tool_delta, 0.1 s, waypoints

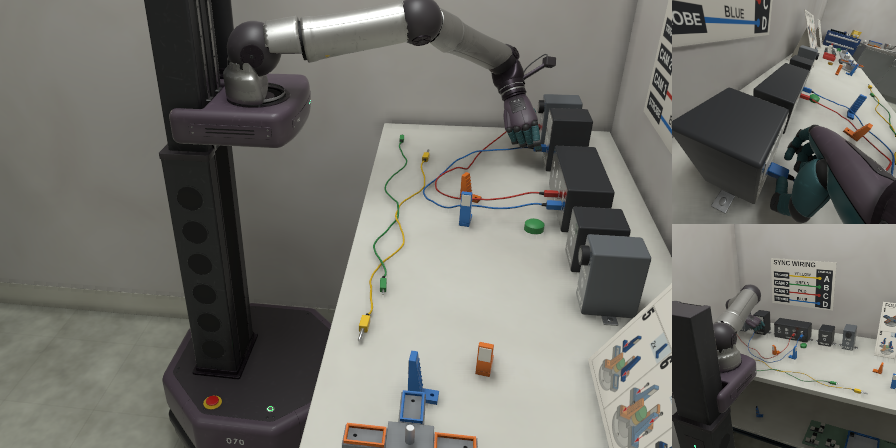R 477 672 1475, 39 92 -6, -15 0 -99, 14, tips 16 27 106, 18 67 108, 6 44 69, -10 40 61, -22 40 56. Base. Camera 718, -1 51 86, 100 3 0

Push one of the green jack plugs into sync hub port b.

R472533464496500509501t500499500i500501500m500500504r500500502l500500502 B499500500
